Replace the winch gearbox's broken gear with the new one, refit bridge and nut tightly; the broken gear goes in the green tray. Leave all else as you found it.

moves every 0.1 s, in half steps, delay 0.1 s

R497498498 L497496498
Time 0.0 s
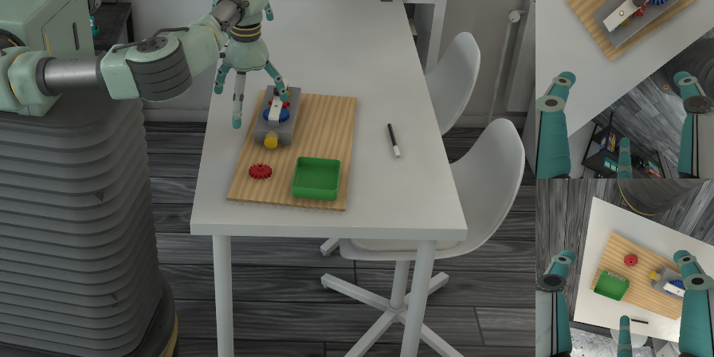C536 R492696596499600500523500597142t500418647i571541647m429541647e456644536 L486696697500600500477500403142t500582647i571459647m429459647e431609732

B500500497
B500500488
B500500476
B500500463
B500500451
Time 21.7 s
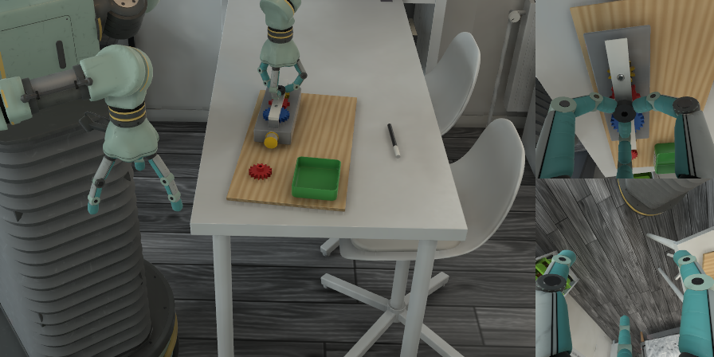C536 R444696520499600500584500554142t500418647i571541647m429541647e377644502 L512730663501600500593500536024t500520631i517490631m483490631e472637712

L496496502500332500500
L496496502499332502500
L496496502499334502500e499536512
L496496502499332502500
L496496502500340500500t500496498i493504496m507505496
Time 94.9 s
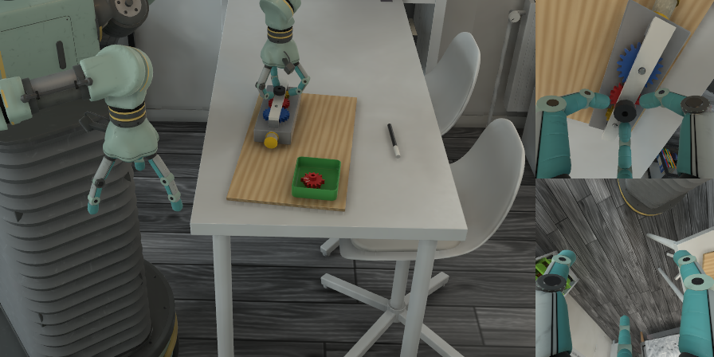C536 R444696520499600500584500554142t500418647i571541647m429541647e377645502 L512730664501600500435500424045t500531633i527485632m474485633e475626704

L497498500500338500500
L497498500500338500500e500518510
L497498500500338500500
L497496500498336499500
L497496500498336499500e499522512
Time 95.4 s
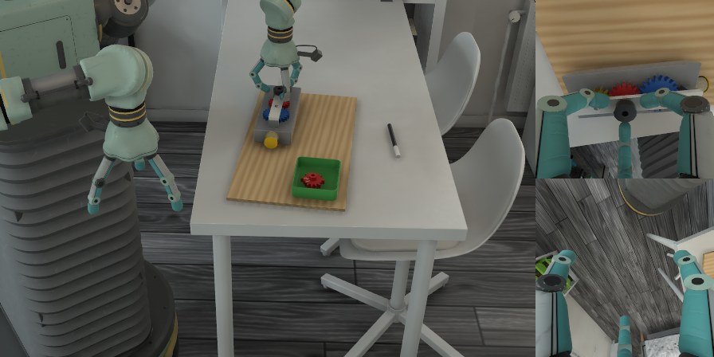C536 R444696520499600500584500554142t500418647i571541647m429541647e377645502 L511730664500600500536500407046t500531633i527484633m473485633e474628707

L497496500500338500500
L497498500500338500500
L499498502500338500500
L499498502498338499500e499526512
L497496500498338499500
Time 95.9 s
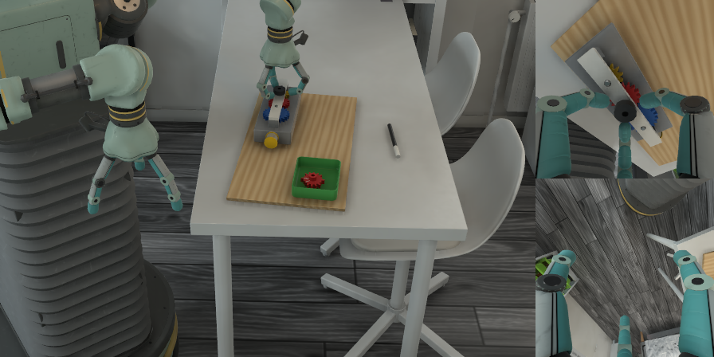C536 R444696520500600500584500554142t500418647i571541647m429541647e377644502 L511730664500600500599500489046t500531633i527484633m473485633e473632709

L497496500498338499500
L497496500499338502500
L497496500499338502500e499528512
L497498500500338500500
L497498500500338500500t500498500i496502500m504502500
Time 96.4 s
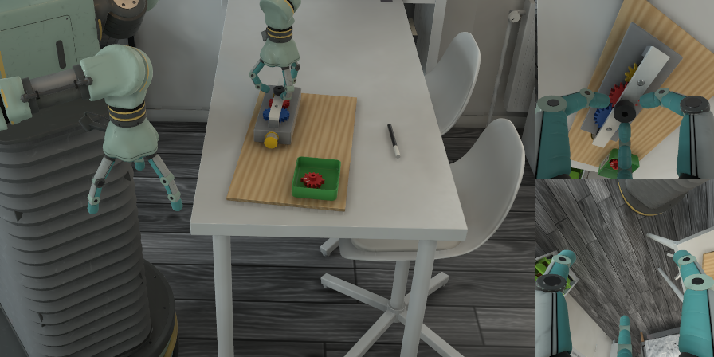C536 R444696520500600500584500554142t500418647i571541647m429541647e377644502 L511730664500600500556500583046t500531633i527484633m473485633e472636712

L497498500500336500500t500490500i489506500m511506500
L498496499498344499500i489506500e497528510
L497496500498386499500t500498499i499501499m501501499
L497498500498434499500t500497498i497502497m503502497
Lt500494497i493504494m508505494
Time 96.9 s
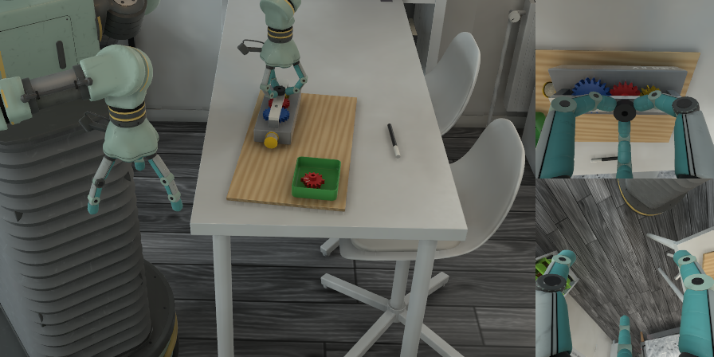C536 R444696520499600500584500554142t500418647i571541647m429541647e377645502 L512730663501600500456500590028t500523632i518489633m481489633e471641714

L497498500500492500500t500491496i488507493m512507493
Lt500494497i492505495m509505495
L497496500t500497498i494503496m506504496
hold
L497496500500526500500
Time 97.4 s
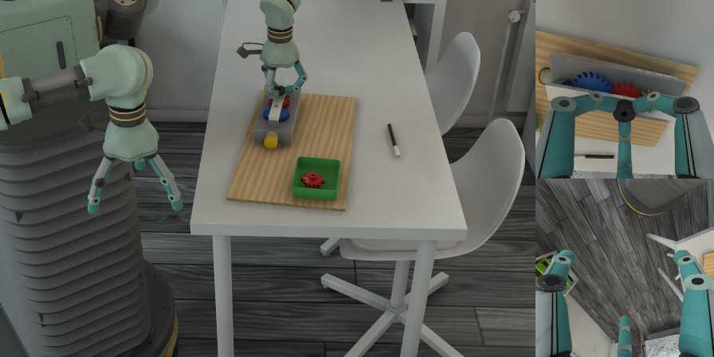C536 R444696520499600500584500554142t500418647i571541647m429541647e377645502 L512730664501600500446500584024t500520631i518490631m483490631e471642714

L497498500500572500500i494503497
L497498500500618500500
L497498500500646500500e510480487
L497498500501658498500
L497498500501662498500t500496498i494504496m508503496
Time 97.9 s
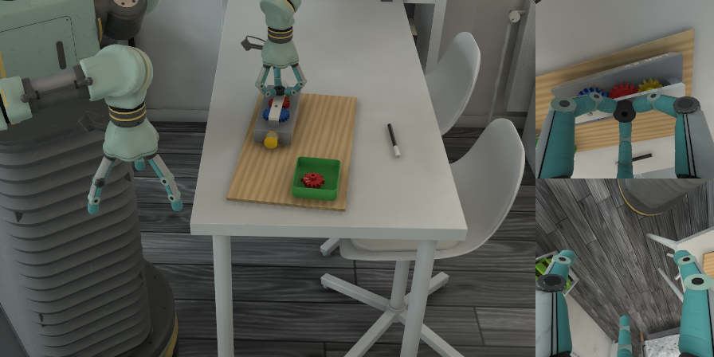C536 R444696520499600500584500554142t500418647i571541647m429541647e377645502 L512730664500600500501500600024t500521631i517490631m482491631e472639713

L497498500501662498500t500495498i493504496m509503496
L496498502503662500500t500494497i491505495m510504495e510482487
L496498502503662500500i491505494m511504494
L496498502502664501500
L496498502500664500500
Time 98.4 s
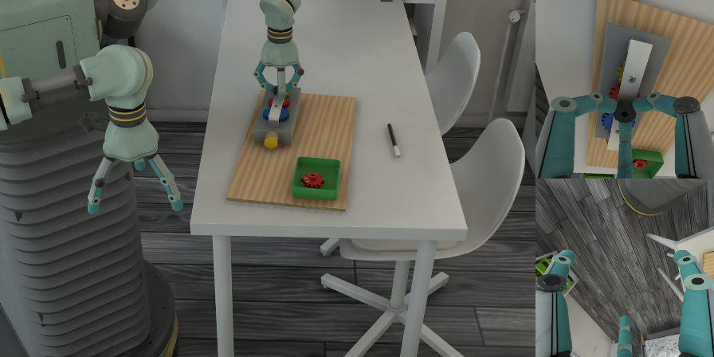C536 R444696520499600500584500554142t500418647i571541647m429541647e377644502 L512730663501600500589499545024t500520631i517490631m482491631e473635711

L499498502500662500500t500493496
L499498502501662498500e507484488
L499498502501662498500
L499498502501662498500
L499498502501662498500
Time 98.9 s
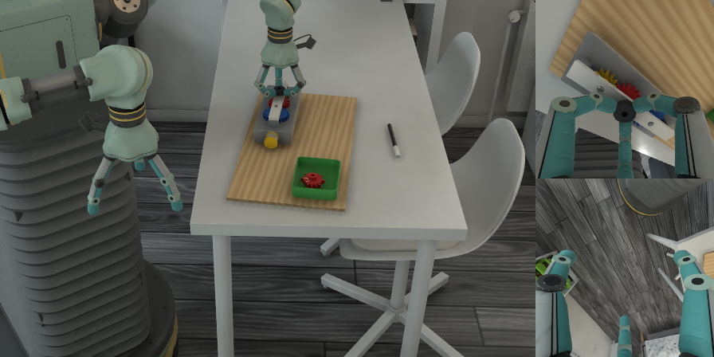C536 R444696520499600500584500554142t500418647i571541647m429541647e377644502 L511730663500600500581499442024t500520631i517490631m482491631e474631708

L499498502501662498500e507488488
L499498502501664498500
L499498502500664500500
L499498502500664500500
L499498502500662500500e509490489
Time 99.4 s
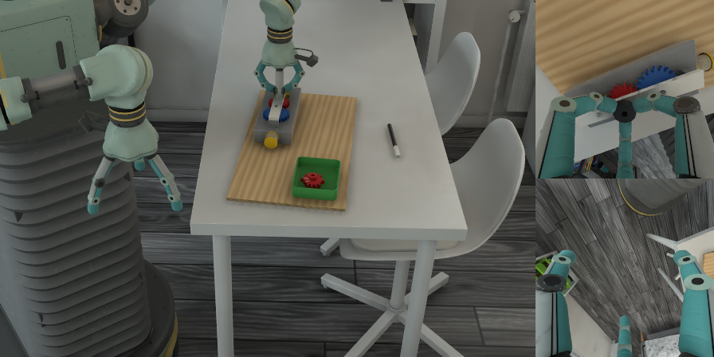C536 R444696520499600500584500554142t500418647i571541647m429541647e377644502 L511730664500600500475500403024t500520631i517490631m482491631e475627705

L499498502501662498500
L499498502501662498500
L497498500501662498500
L497498500500662500500e506496492
L497498500500662500500
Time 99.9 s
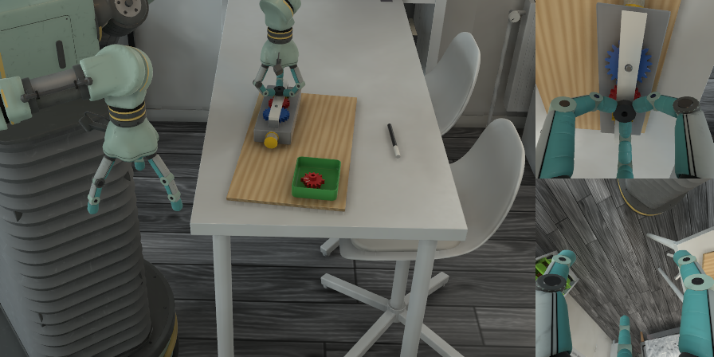C536 R444696520500600500584500554142t500418647i571541647m429541647e377644502 L511730664501600500406501466024t500520631i517490631m483491631e476624703

L499496502500638500500t500497498i495503497m506502497
L497496500500592500500t500501500i500501500m501500500
L497496500500520500500t500502500i501499500m499499500
L497496500500444500500t500503500i502499500m497499500
L497496500500386500500t500504500i503498500m497498500
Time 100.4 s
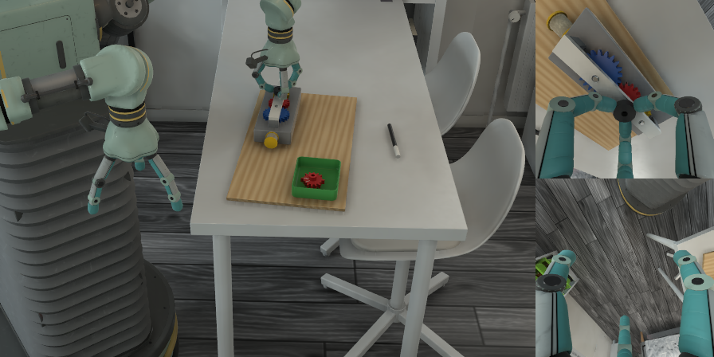C536 R444696520499600500584500554142t500418647i571541647m429541647e377644502 L512730664500600500405500532027t500522631i518489631m481490631e476623702

L497496500500354500500t500507500i507496500m493496500e500516510
L497496500498342499500t500507501i508496501m494496501
L497498500498338499500i505497501m495496501
L497498500498338499500t500502501
L497498500500336500500t500501501
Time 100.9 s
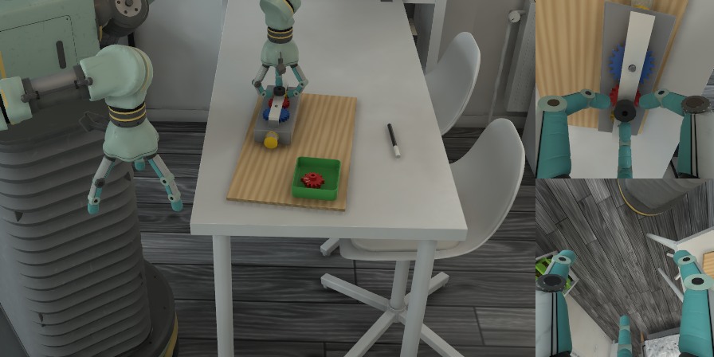C536 R444696520499600500584500554142t500418647i571541647m429541647e377644502 L512730664501600500420500440044t500530632i526485632m474485632e475625704

L497498500500338500500
L499496502500338500500e499518512
L497496500498338499500
L497496500498338499500
L497498500498338499500
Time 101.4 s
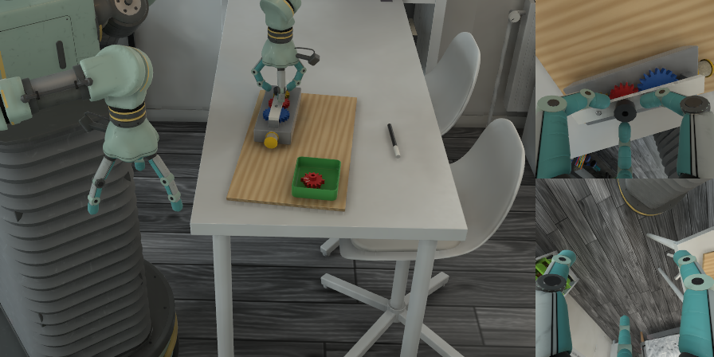C536 R444696520499600500584500554142t500418647i571541647m429541647e377644502 L512730664501600500515500401045t500531633i526485632m474485632e475627706

L497498500498338499500
L497498500498336499500e499522512
L497496500499336502500
L497496500499338502500
L499496502499338502500e499524512
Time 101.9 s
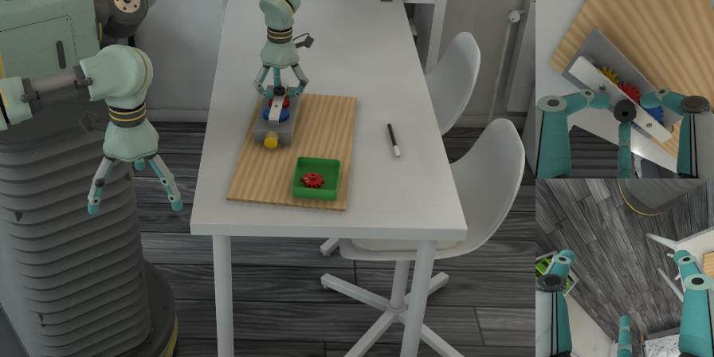C536 R444696520499600500584500554142t500418647i571541647m429541647e377644502 L511730664500600500598500479045t500531633i526485632m474485632e473631709

L497498500500338500500
L497498500500338500500
L497498500500338500500e499524512
L497496500498338499500
L497496500498338499500
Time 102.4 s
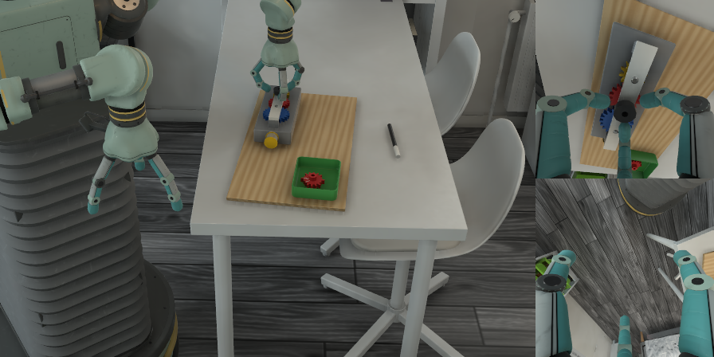C536 R444696520499600500584500554142t500418647i571541647m429541647e377645502 L511730664500600500572500569045t500531633i526485632m474485632e473634710

L497496500498338499500e499530512
L499498502500338500500t500493500i493504501m507504501
L497498500500336500500t500489500i490506501m510506501
L499498502500362500500t500488500i490506500m510506500
L497498500500410500500t500499499i498501498m502501498
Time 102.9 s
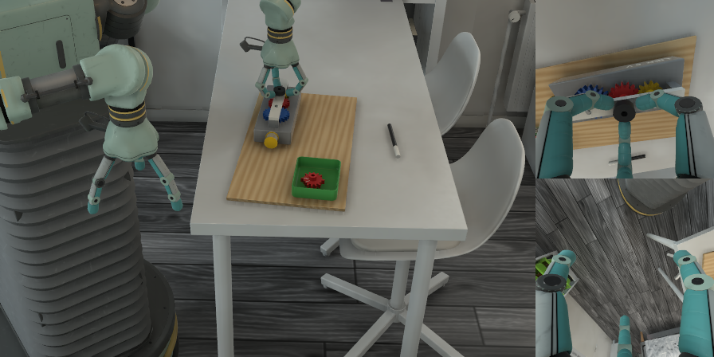C536 R444696520500600500584500554142t500418647i571541647m429541647e377644502 L512730664501600500472500596030t500523633i520489633m480489633e472639713

L497496500500456500500t500498498i496502496m504503496
Lt500495496i491504493m508505494
L497496500i490505494m509505494
Lt500493496i490506494m510506494
L497496500498508499500t500491496i487507493m512507493
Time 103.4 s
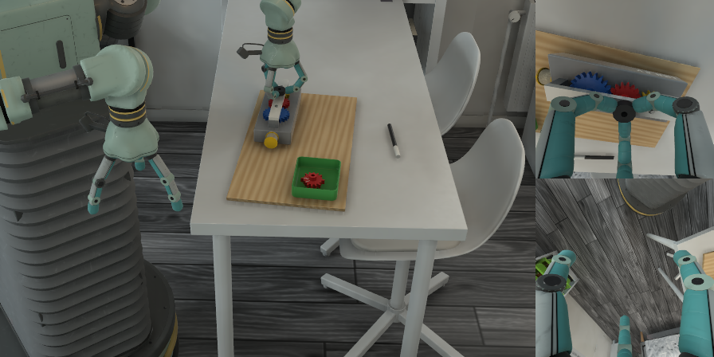C536 R444696520499600500584500554142t500418647i571541647m429541647e377644502 L512730664500600500446500584024t500520631i518491631m483490631e472641714

L497498500500546500500t500487493i482509488m517510488
L497500500500590500500t500486492i481510486m518510486e506492492
L497502500500626500500m519510486
L497500500500644500500i482512486
L497500500500648500500t500487492i482512486m520509486
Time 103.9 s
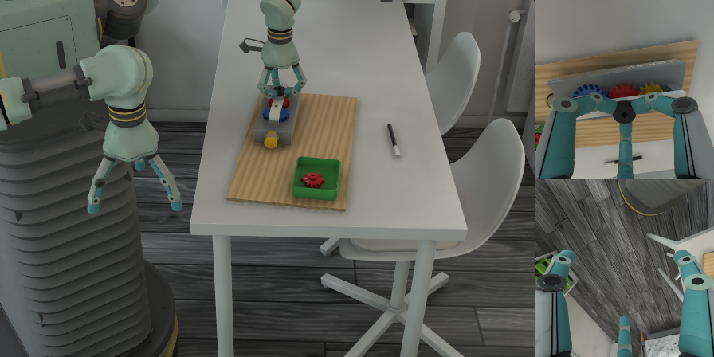C536 R444696520499600500584500554142t500418647i571541647m429541647e377645502 L512731664501600500488500599022t500519631i516490631m483492631e472640713

L497500500500650500500e511482486
L497500500501652498500m520508486
L497500500501652498500
L497500500501652498500
L496500502503652500500e510484487
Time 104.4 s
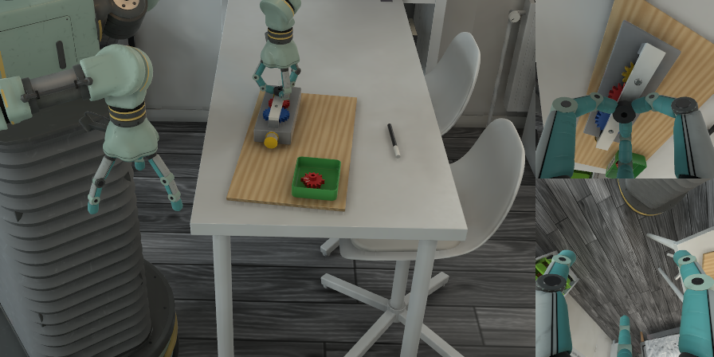C536 R444696520500600500584500554142t500418647i571541647m429541647e377644502 L512731664501600500578499563022t500518631i516490631m483492631e473635711

L496500502502652501500
L496500502500652500500
L496500502500650500500
L496500502500650500500
L496500502501650498500e508486486
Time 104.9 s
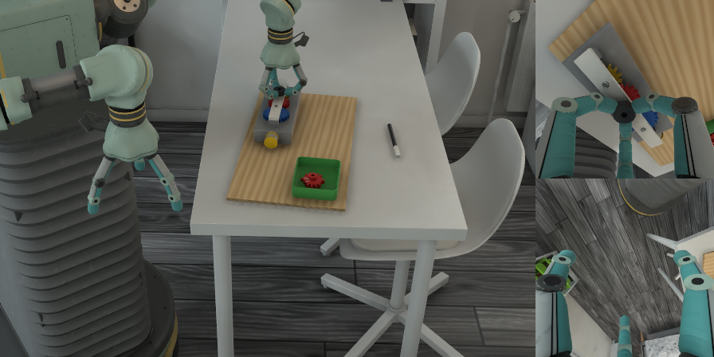C536 R444696520499600500584500554142t500418647i571541647m429541647e377644502 L512731663501600500595499467022t500519631i516490631m483492631e474631708

L496500502501652498500i482512486m520507486
L496500502501652498500
L498500503502650501500e509492489
L498500503502634501500
L498500503502618501500
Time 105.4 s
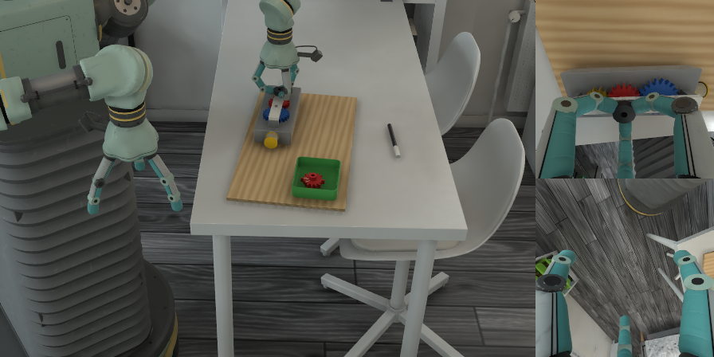C536 R444696520500600500584500554142t500418647i571541647m429541647e377644502 L511731663501600500523500403022t500519631i517490631m483491630e475628706

L498500503500604500500
L498500503500596500500
L498500503500594500500i482513486m521506487
L499500502501594498500
L499500502501594498500i483515486m522504487
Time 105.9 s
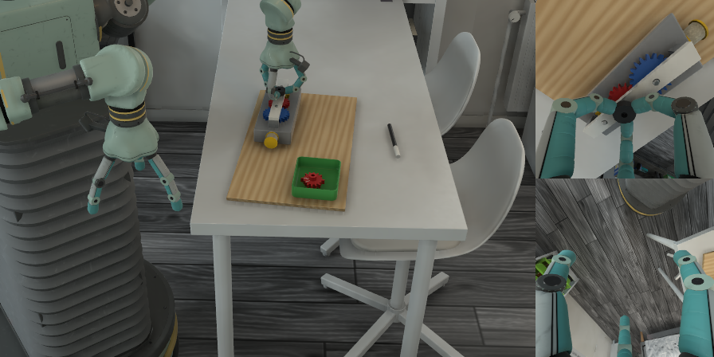C536 R444696520499600500584500554142t500418647i571541647m429541647e377644502 L511731663500600500455500410022t500518631i515488631m482494630e476626704

L499500502501592498500
L499500502500576500500i485517486m524501486e505502497
L499500502500560500500
L499498502500494500500i486519485m524499486
hold
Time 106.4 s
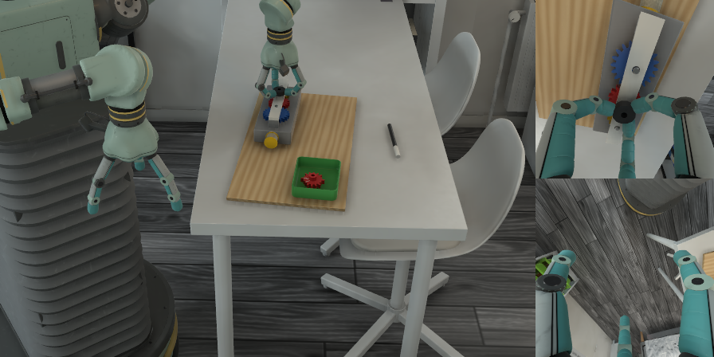C536 R444696520500600500584500554142t500418647i571541647m429541647e377645502 L511731664501600500417500444022t500518631i514486631m481496630e476625703

Li487521485m524497487
hold
hold
L498496499500480500500
L498496499500462500500t500490494i486513489m518501490
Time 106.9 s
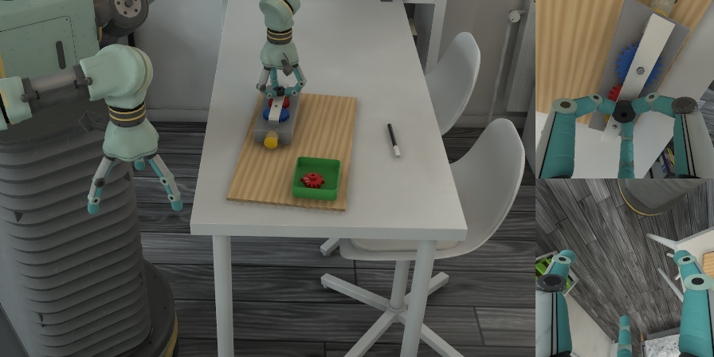C536 R444696520500600500584500554142t500418647i571541647m429541647e377645502 L511731664501600500425501433021t500518631i516488631m483494630e476625703

L498496499500460500500t500497498i495506497m506500497
Lt500501500i499500500m499501500
Lt500502500i500499500m498500500
Lt500503500i501498500m497500500
Lt500504500i502497500m497499500
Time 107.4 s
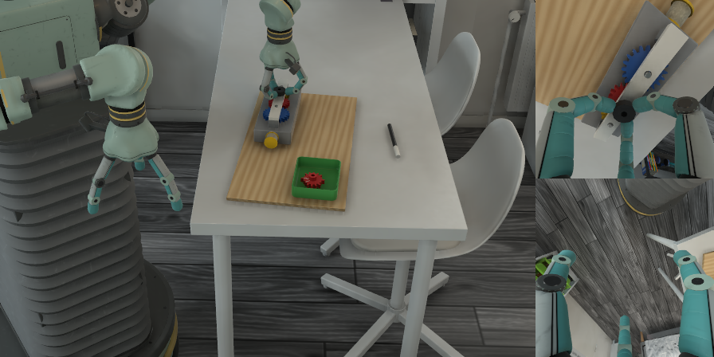C536 R444696520499600500584500554142t500418647i571541647m429541647e377645502 L511731664501600500439501421026t500521631i518488632m481493631e476625704

Lt500509501i508496501m493494501
Li507498501m493492501
Lt500505501m496494501
hold
L499496502i501500500
